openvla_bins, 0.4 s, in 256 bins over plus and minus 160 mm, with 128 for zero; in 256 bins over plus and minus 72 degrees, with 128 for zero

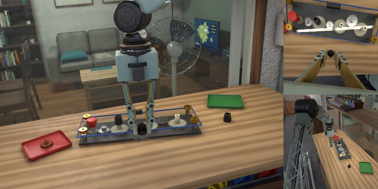R 0 99 845, 7 93 35, 100 -9 4, 28. Base. Camera 495, -7 -93 -36

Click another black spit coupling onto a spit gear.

139 101 194 128 128 128 2 128 128 128
